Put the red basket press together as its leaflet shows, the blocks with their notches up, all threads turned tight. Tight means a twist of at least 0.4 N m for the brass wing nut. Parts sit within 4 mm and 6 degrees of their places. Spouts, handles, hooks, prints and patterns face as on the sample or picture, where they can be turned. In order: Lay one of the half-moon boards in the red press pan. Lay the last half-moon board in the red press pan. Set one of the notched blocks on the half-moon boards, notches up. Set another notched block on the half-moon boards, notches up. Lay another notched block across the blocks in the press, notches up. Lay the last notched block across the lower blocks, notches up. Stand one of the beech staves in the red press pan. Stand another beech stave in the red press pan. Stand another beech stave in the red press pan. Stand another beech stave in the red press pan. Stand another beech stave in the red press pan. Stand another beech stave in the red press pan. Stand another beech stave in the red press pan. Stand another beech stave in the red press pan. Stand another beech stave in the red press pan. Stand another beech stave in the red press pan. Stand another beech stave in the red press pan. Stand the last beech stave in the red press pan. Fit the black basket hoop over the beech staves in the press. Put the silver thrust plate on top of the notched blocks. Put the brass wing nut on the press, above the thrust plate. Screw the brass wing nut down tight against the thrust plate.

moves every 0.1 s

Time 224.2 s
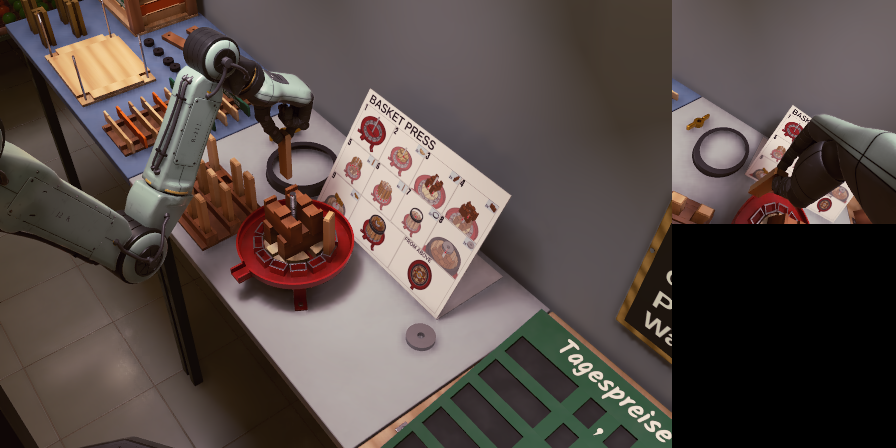C546 R480716517502600503586497552000t519541648i522567650m508554576r487552567e415723452

R548506464
R543517468
R536525473
R523522482
R510514491
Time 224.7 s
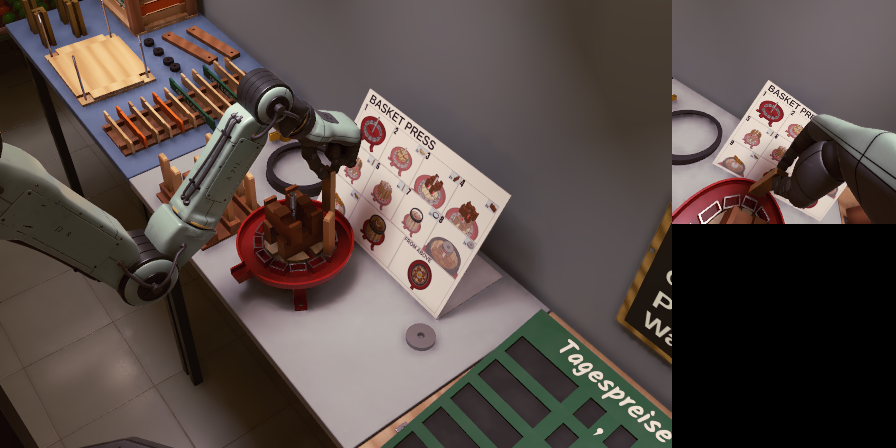C546 R498726503502600503586497552000t519541648i522567650m508554576r487552567e421724442

R503507498
R501502500
hold
hold
hold
R498501499500501500500
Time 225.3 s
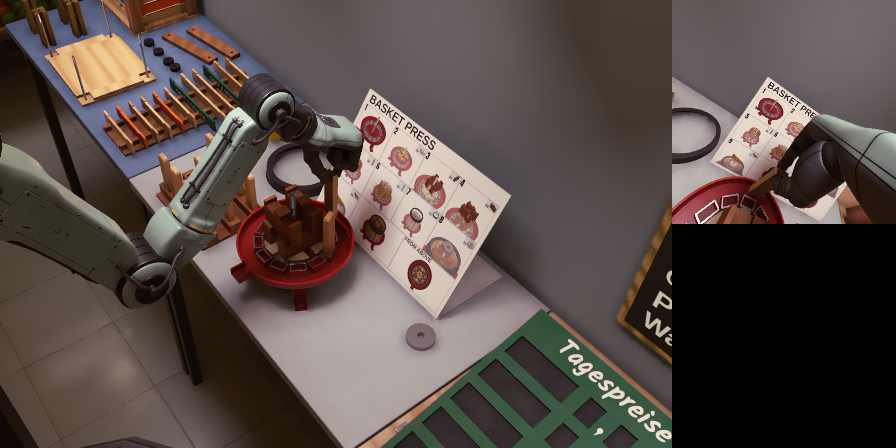C546 R499727502503600503586496551000t519541648i522567650m508554576r487552567e421725441

R496501497499502499500t502512497
R494502496499502499500
R494503495499503500500
R496504496
R498504498500501500500
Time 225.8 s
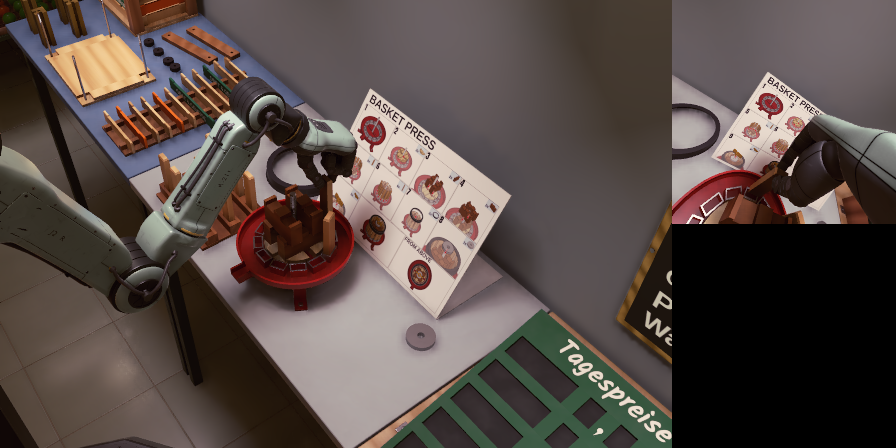C546 R496728500504600501588496548000t520542648i522568650m508554576r487552567e418726440

R499506499
R499508500
R500510500
R500511500
R500509500
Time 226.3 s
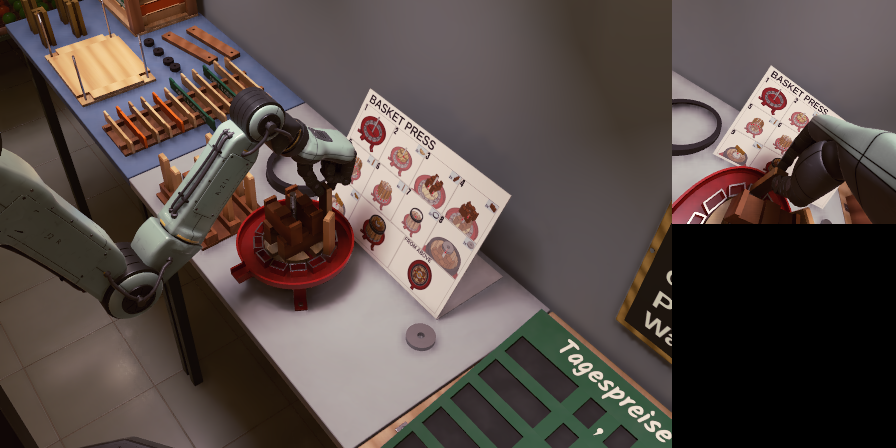C546 R496733500503600501588496548000t520542648i522568650m508554576r487552567e415727438

R500507500
hold
R500501500
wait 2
Rt501506498i501494498
Rt501500500i500499500
R500500500500499500500t500499500i500501500
hold
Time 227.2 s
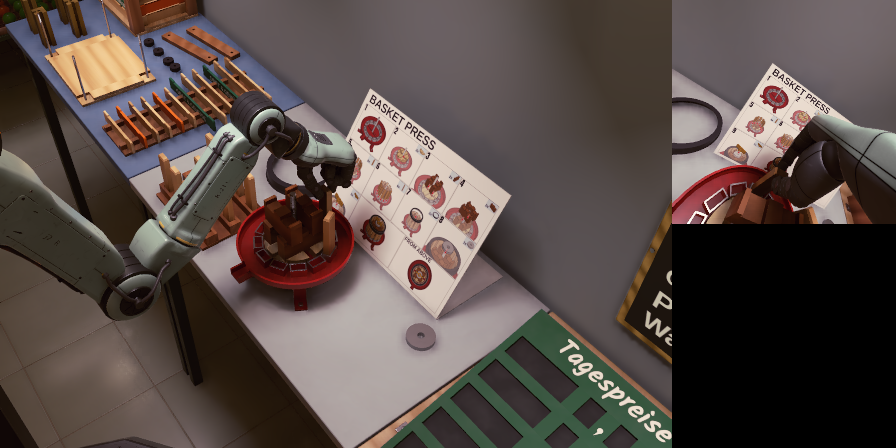C546 R496734500504600501588496548002t520540648i522569650m508554576r487552567e415728437

R500495500t500499500i500501500
R499490500i500501500
R497485502500499500500t500497500i499502500
R494484506500496500500t500498500i499503500m500499502r500499502
R484489515501487501500t500499500i499503500m500501504r500498506
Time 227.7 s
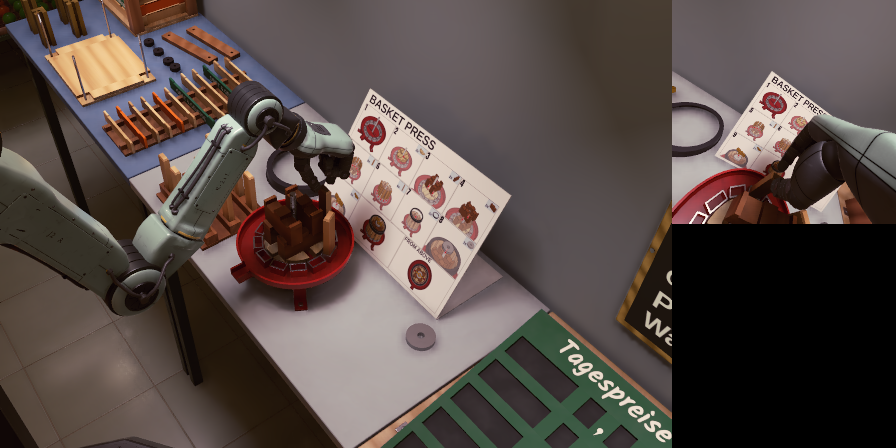C546 R495729501504600501586496551006t519538648i521571650m509554577r487551568e417726439

R474496524502479502500i500503500m500500506r500497508
R466500531502473503500m500499504r500498508
R461500536502469503500i500501500m499498508r500499506
R459500538502467504500
R458500538501467504500m500499504r500500502
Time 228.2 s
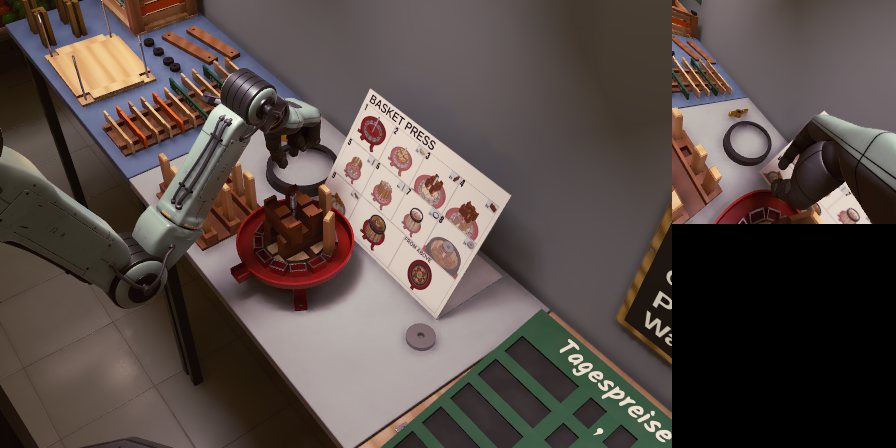C546 R476728518497600504550498586007t519538648i521575650m508552587r487548579e417725443

R459500538501467504500m500500503
R459500538501467505500
R459500539500467505500
R459501539500467504500
R458507540500467504500
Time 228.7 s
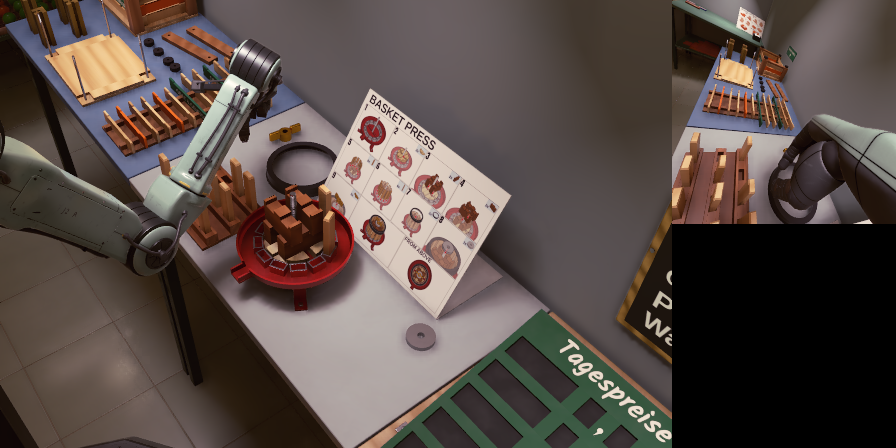C546 R453728539489599499490500599007t519538648i521575650m508552590r487548579e421719456

R459516539499468504500
R463526535499471504500
R469531529499476503500
R479525519500484502500
R489514509501492501500
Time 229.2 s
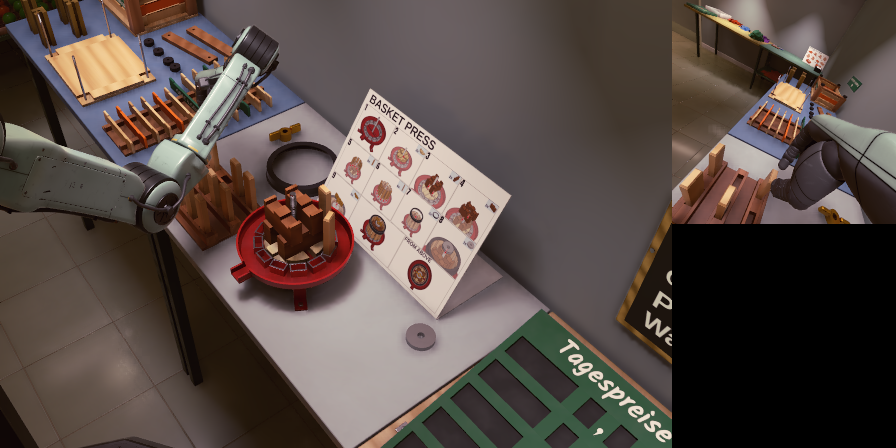C546 R435740556486599490444501583006t519538648i521575650m508552590r487548579e420711470

R496506503501497501500
hold
R500501500
hold
hold
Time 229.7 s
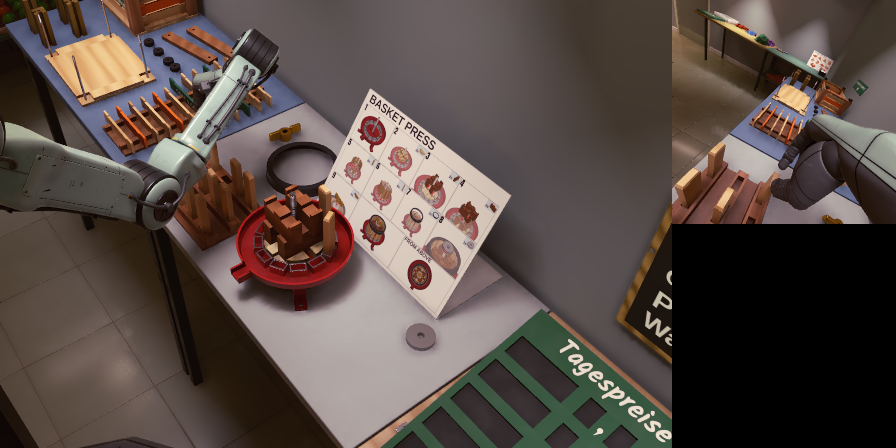C546 R434742557486598490442500582006t519538648i521575650m508552590r487548579e420711470

hold
R501500499t500498500i499502500
R501500498t500494500i499506500
R500501498t500493500i499507500
R500503499
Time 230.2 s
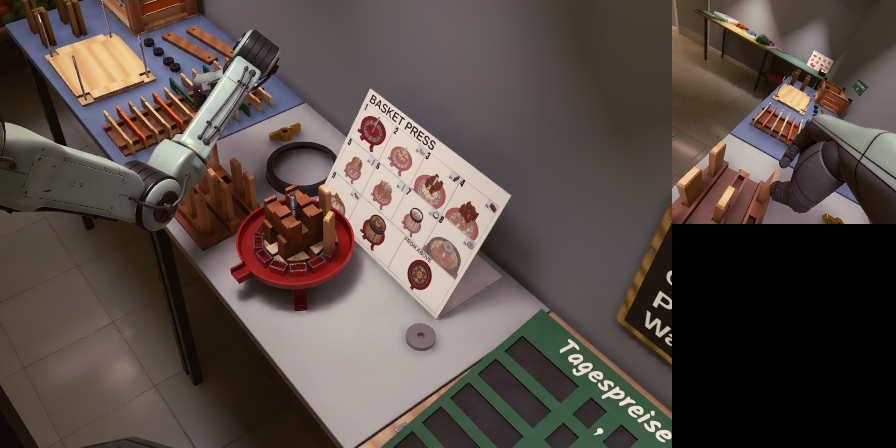C546 R434742556486598490442500582014t519533648i520579650m508552590r487548579e420711470

R500508499
R500513499500501500500
R500512500
R500507500
R500503500
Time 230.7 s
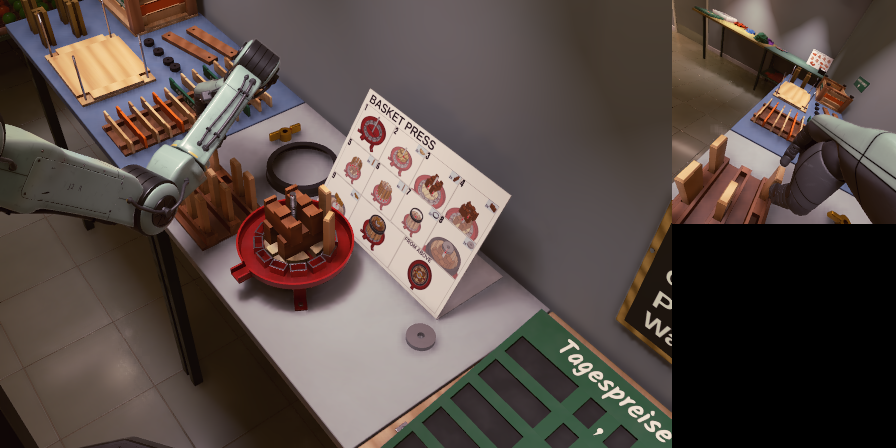C546 R434747556486598490443500582017t519531648i520582650m508552590r487548579e420712469

hold
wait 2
Rt500503500i500496500
Rt500505500i500495500
Ri500495500
Rt500504500i501494500
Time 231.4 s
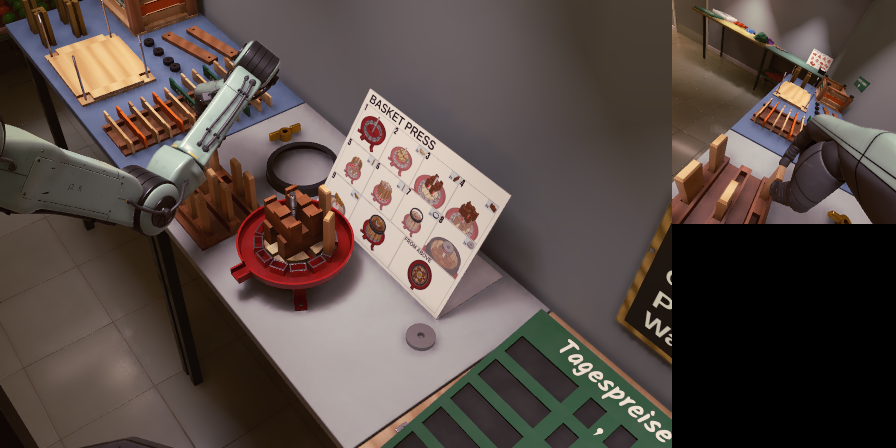C546 R434748556486598490443500582011t519534648i520578650m508552590r487548579e420712469

Rt500499500i500498500
Rt501504499i501494498m500500498r500500499
Rt501510498i501490497m500499496r500500496
Rt502513497i502489497
R500498500t501513497m500500496r500500496
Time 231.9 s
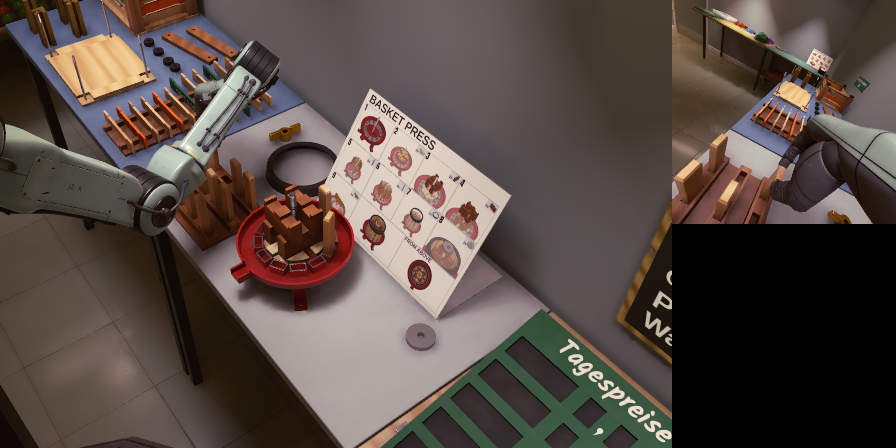C546 R434748556486599490443500582009t520535649i521575650m508552587r487548576e420712469

R500494500t501513497i502488497m500500496r500500497
R500483500m500500496r500500497
R500470499m500500496r500501497
R503459497500503500500
R507454492500509500500m500500496r500501497
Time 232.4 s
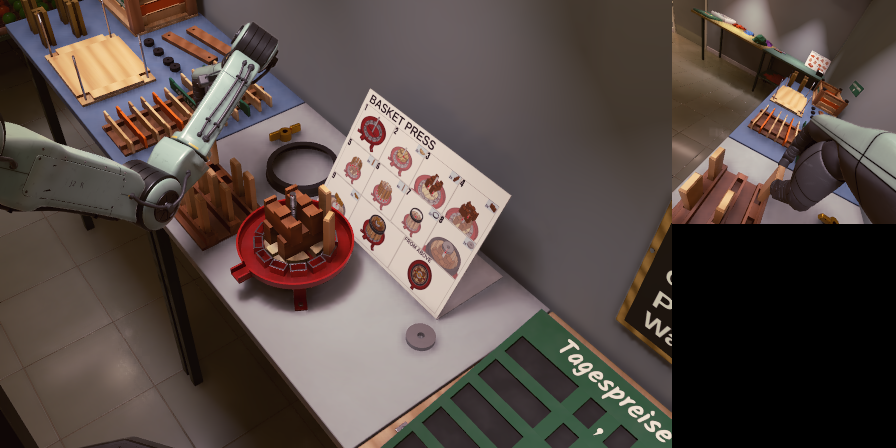C546 R435735555486599491445500583009t520536649i521575650m508552581r487549571e421710470

R513454486500517500500
R519458480500525501500m500501497r500501497
R523469476499530501500
R525483474499532500500
R525493474499533500500m500501499r500502499
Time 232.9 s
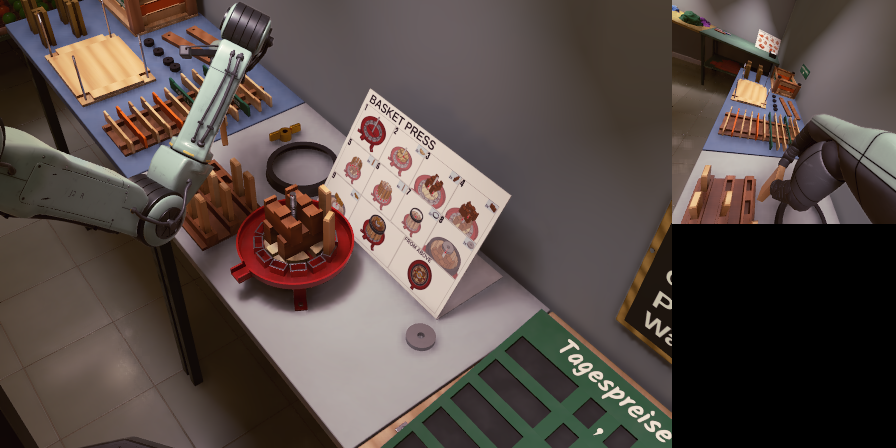C546 R445716545483599499489499599009t519536649i521575650m508553577r487550568e423714463

R524499474499533500500
R524501474500533500500
R524501474500533500500
R525501474499533500500
R525501474499534500500
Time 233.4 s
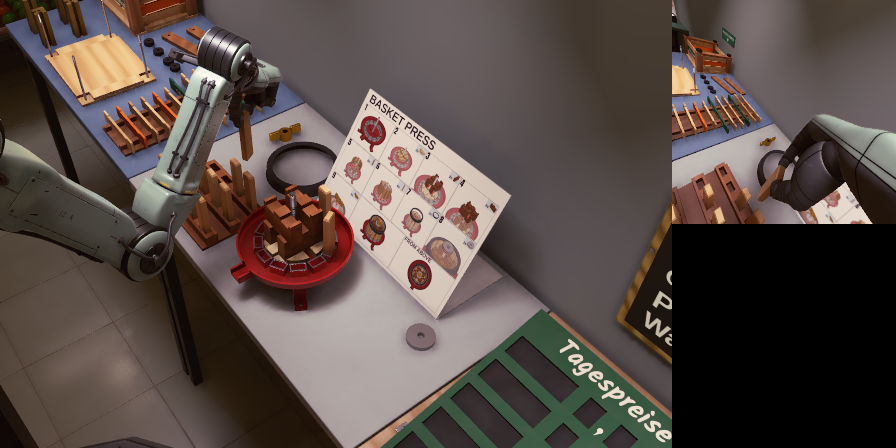C546 R458715531485598510550499587010t519536649i521575650m508554576r487552567e418722452

R524501475499534499500
R524501475499533499500
R524503474499533500500
R524505474499533500500
R523512477499531499500
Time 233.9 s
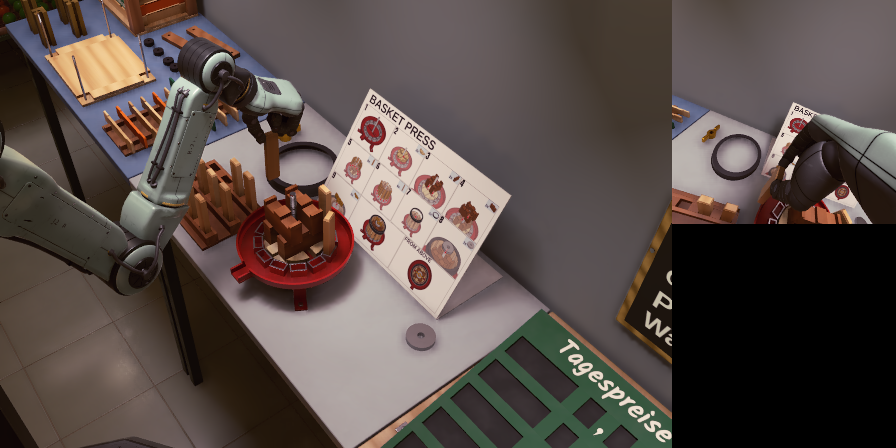C546 R472716517493598517592500540010t519536649i521575650m508554576r487552567e414725448

R520524479498528499500
R515526484498521500500
R508519491499512500500
R504512496499506499500t502513496
hold
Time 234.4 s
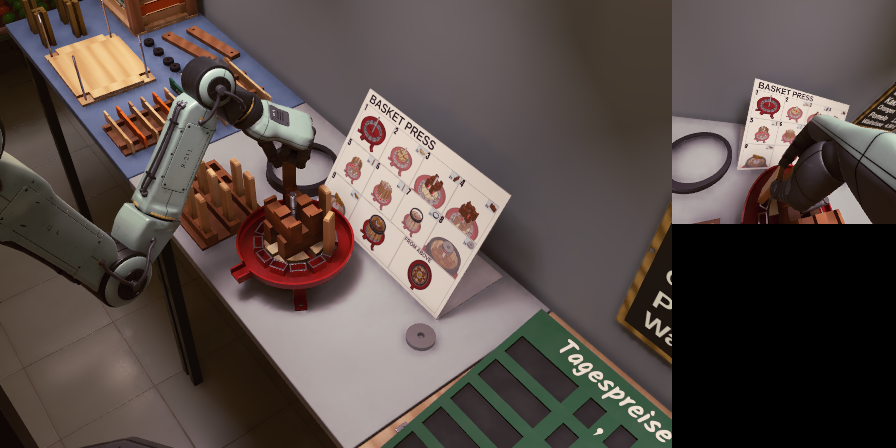C546 R479726510499598518600500508010t519536649i521575650m508554576r487552567e409727444

R500502500
hold
hold
hold
R500500497
R500501494501501499500
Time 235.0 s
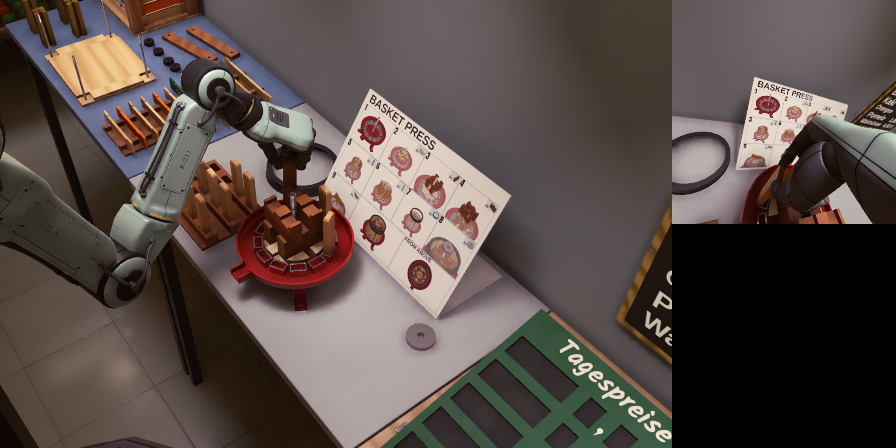C546 R479726510499599517600500508009t520536648i521575650m508554576r487552567e409728443

R501502492502501498500
R501502492502501498500
R500503494
R500505497501501500500
R501507499
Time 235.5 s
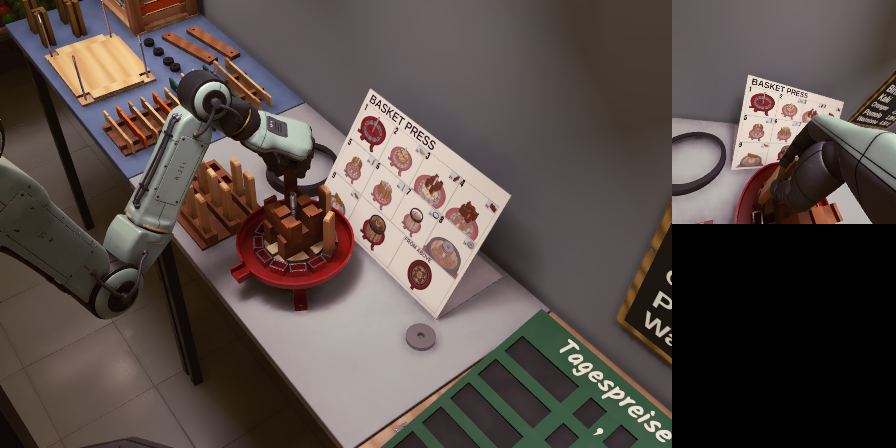C546 R479728507502598520600497506009t520536648i521575650m508554576r487552567e406729439

R500508500
R500510500
R500510499
R500509499
R500506500
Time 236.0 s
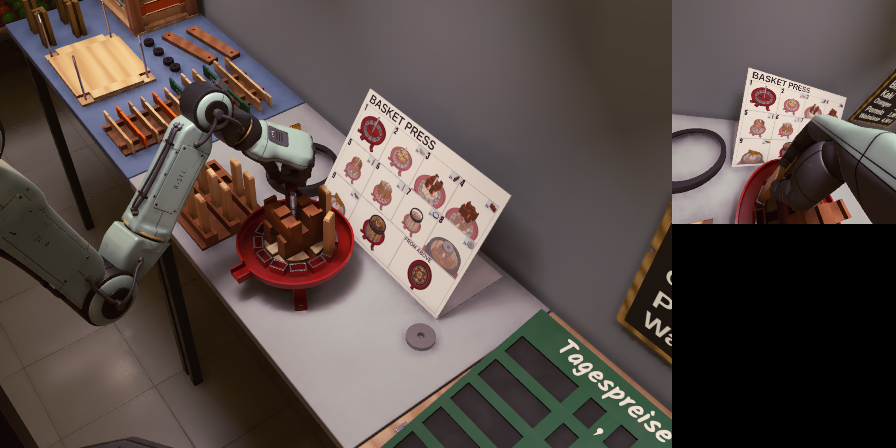C546 R480733506502598520600497506009t520536648i521575650m508554576r487552567e404730436

R500503501
R499501500t503512497
hold
R500501500
Rt501509498i501490497
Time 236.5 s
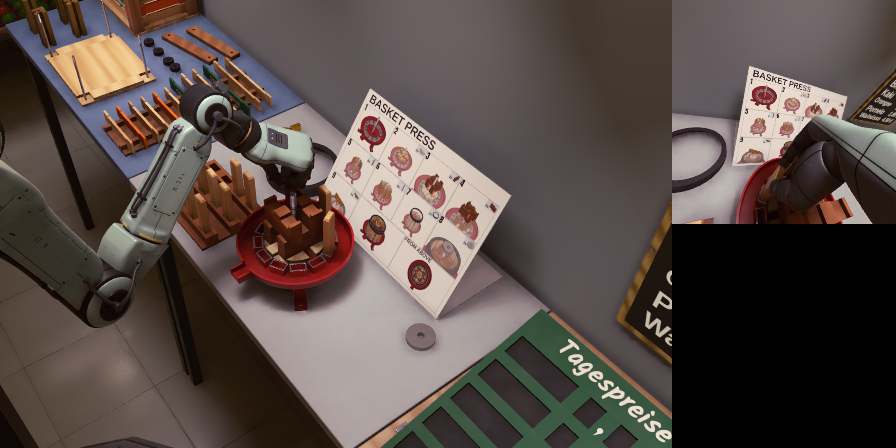C546 R479734506502598520600497506010t521536648i521575650m508554576r487552567e404731436

Rt500503499i500497499
Rt499500500i500501500
R500501500500499500500t500499500
R500500500i500501500
R500495500t500499500i500501500
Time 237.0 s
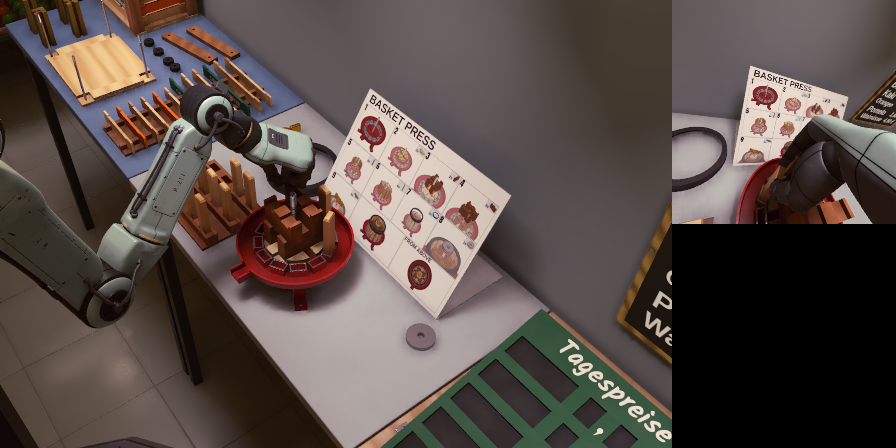C546 R479734506502598520600497507012t520534649i521577650m508554576r487552567e404731436

R500489500500501500500t500497500i500503500
R500484500i500503500
R498483501499500500500i499503500m500499505r500498504
R489489506498497500500t499500500m500500507r500497508
R478496512497493499500m500500507r500497508
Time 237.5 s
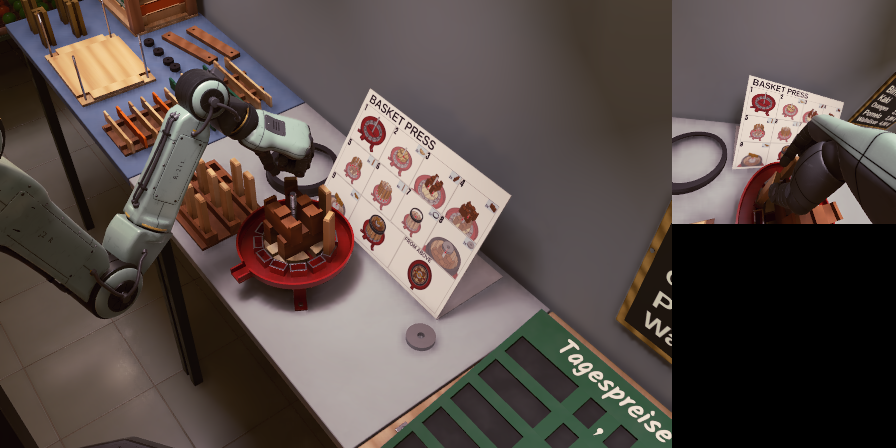C546 R477727507501598519600497508017t520531649i520581651m508553580r487550571e406729440

R463499519495489499500m500500505r500499507
R450501525494486499500r500499505
R444508528493484499500m500500503r500500503
R443516528493483498500m500500503
R449526526494485498500r500500501
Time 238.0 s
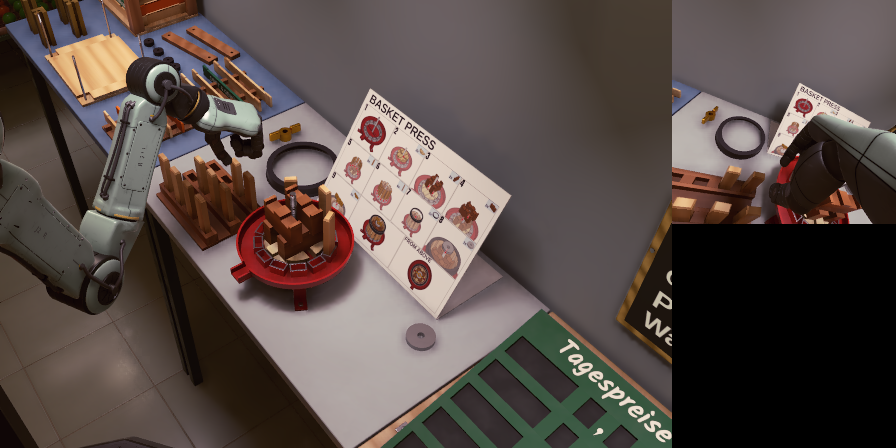C546 R451731520502600507594496534017t519532649i520582651m508553587r487548579e397730441

R457532522495487499500m500500502
R472526514497491500500m500500502
R486515507499496500500
R495507502
hold
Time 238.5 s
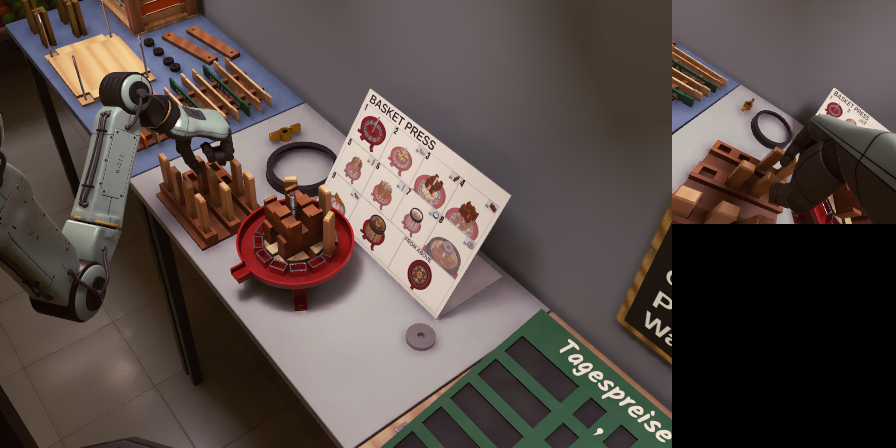C546 R438742527503600502589496546016t519532649i520582651m508553589r487548580e392732438

hold
R500500500500499500500
hold
hold
hold
R501501500
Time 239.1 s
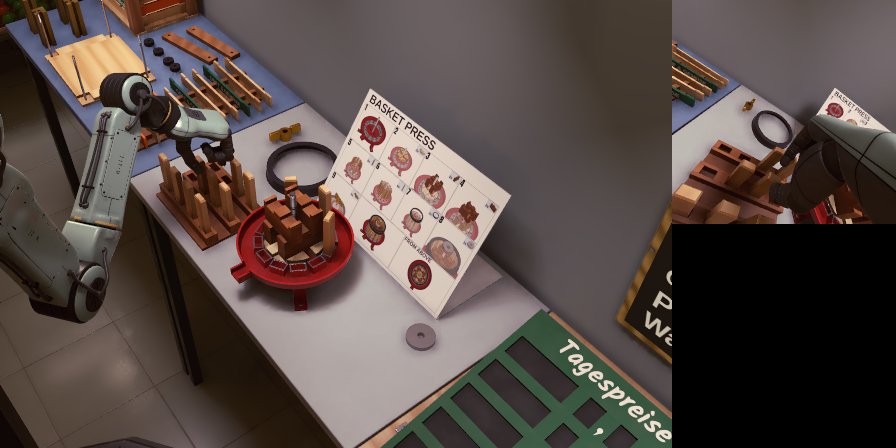C546 R438742527503600502588496547016t519532649i520582651m508553589r487548580e392732438

R502503500500501500500
R501509500
R500514500
R500512500
R500508499
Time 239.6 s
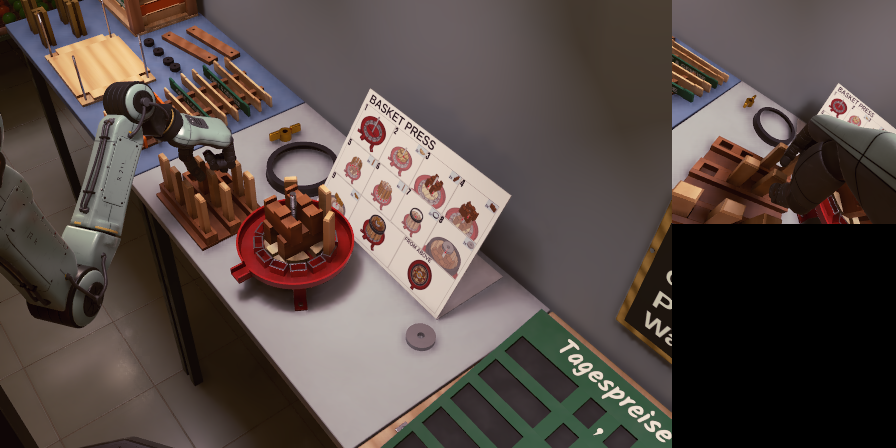C546 R438747527503600502589497546016t519532649i520582651m508553589r487548580e391732436

hold
hold
hold
Rt500503500i500495500
Rt500505500i501493500
Ri501493500
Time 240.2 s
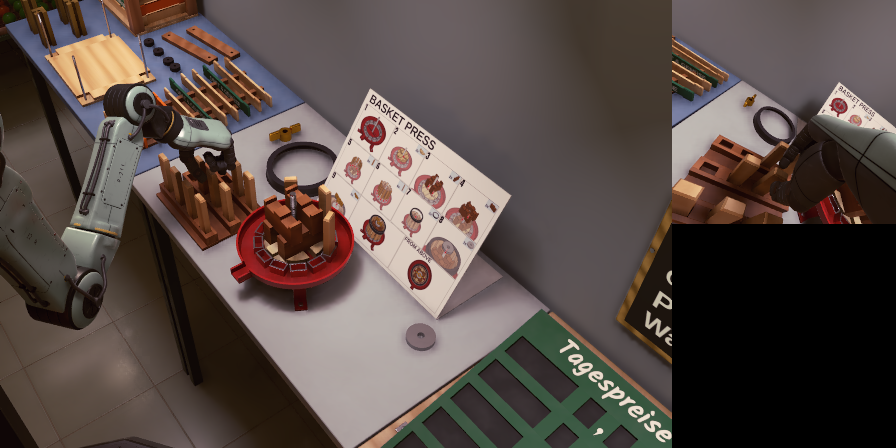C546 R438747527503600502589496546010t519535649i521576651m508553589r487548580e391732435

Rt500504500i501493500
Rt500504500i501493500
Rt500504500i501493500
Rt500504500i501493499
Rt500502500i500494500
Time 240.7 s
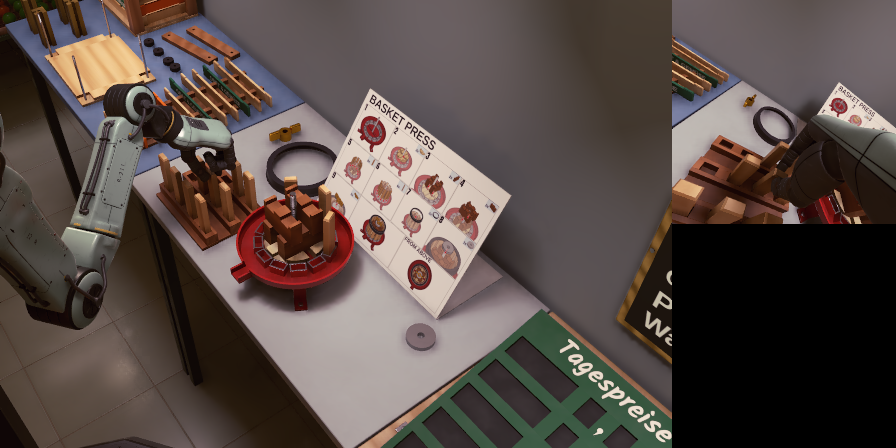C546 R438747527503600502589496546002t519539649i522567651m508553589r487548580e391732435

Rt501504499i501494498r500500499
Rt501510497i502490496m500500496r500500497
Rt501514496i502488495r500500496
Rt501513496m500500496r500500496
R500498500t501513496i502487495m500500496r500500497
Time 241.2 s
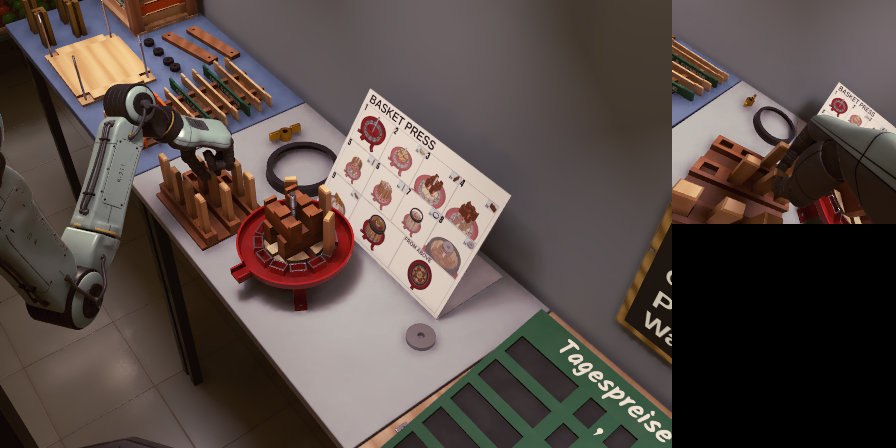C546 R438747527503600502589496546000t519540648i522566650m508553585r487548575e391732435

R500494500t502513496m500500496r500500497
R500484500m500500496r500500497
R500471500m500500496r500501497
R500460500r500501497
R501453500500500500500m500500497r500501497
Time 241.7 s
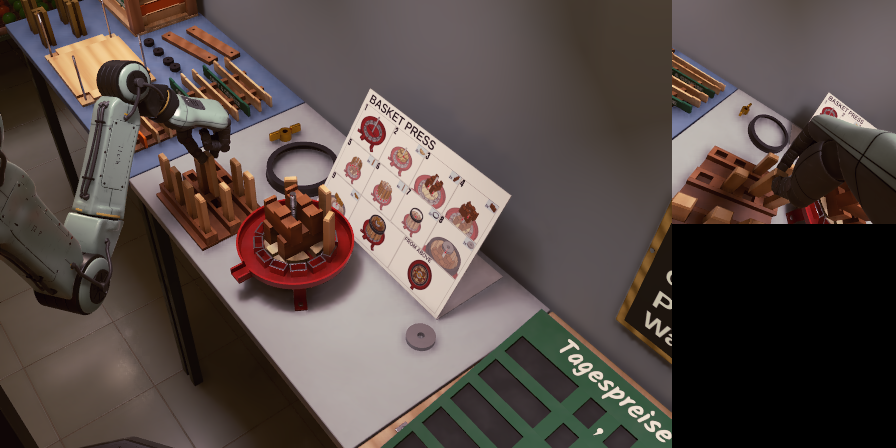C546 R438733527503600503589496546000t519541648i522566650m508553579r487549570e393731441

R506450496502501498500
R514450491505503496500m500501497r500501498
R526453483509506493500
R539456475513509489500
R547465470515510489500r499501499
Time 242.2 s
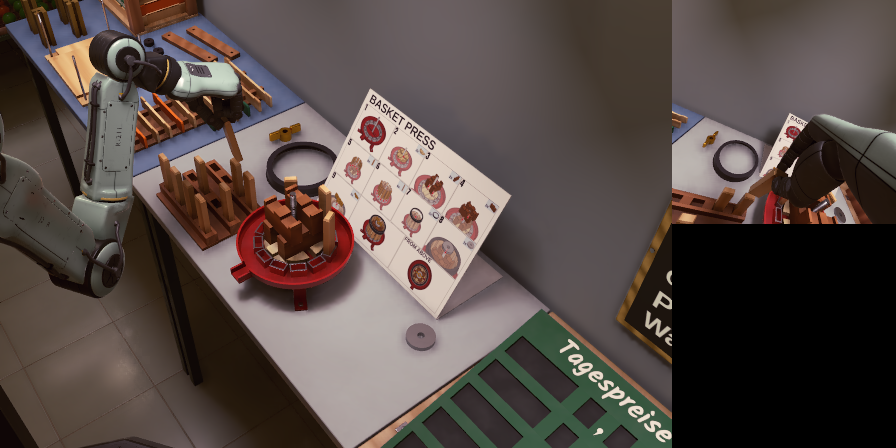C546 R452707519517597518591478535000t519541648i522566650m508554575r487551568e398728448

R551479469513511491500
R553491469509511495500
R554497471505511500500
R556500472499511505500
R556501473493511509500
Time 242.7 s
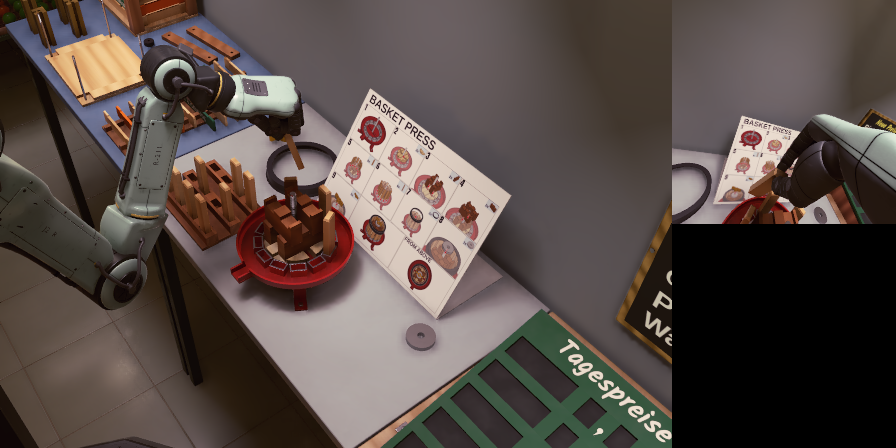C546 R482703503521595522596475514000t519541648i522566650m508554575r486551567e408728443

R555501474489511511500
R551500476487511513500
R540502481488508512500
R526508489491505507500
R513520494495503503500
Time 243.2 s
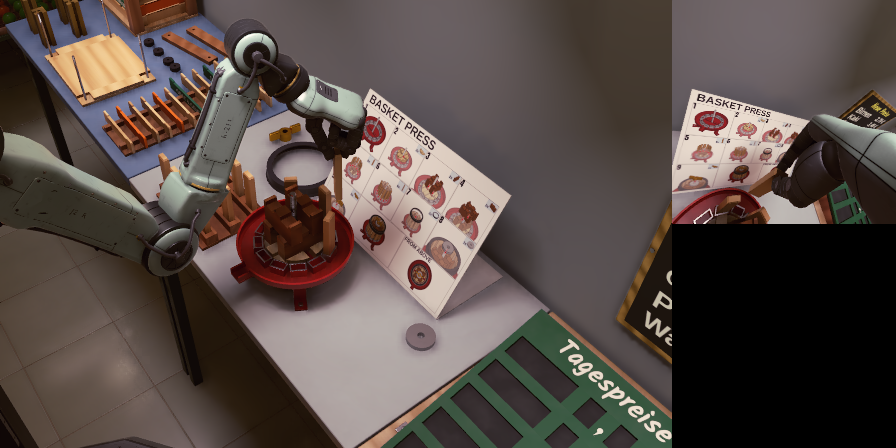C546 R503706492504600502600496502000t519541648i522566650m508554575r486551567e429717452

R504533498
R499541500
R499542500
R500534500
R499520500500500500500
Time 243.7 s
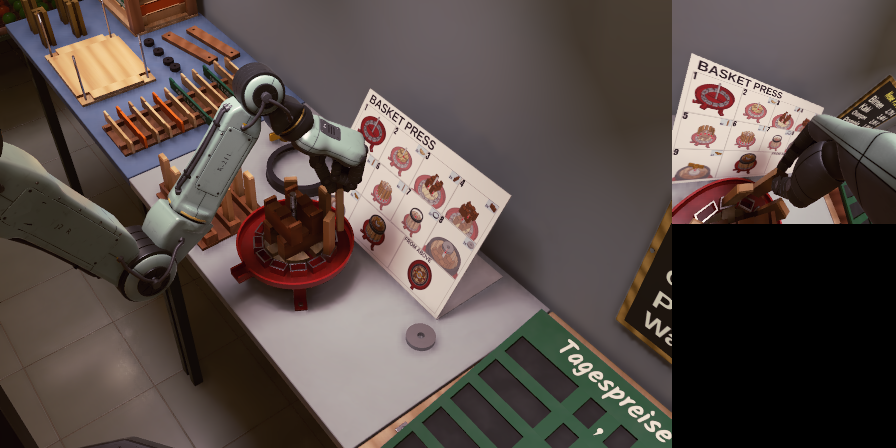C546 R503725492503600501600497502000t519541648i522566650m508554575r486551567e421724444

R499509501
R500503501
hold
hold
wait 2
R498500500499501499500
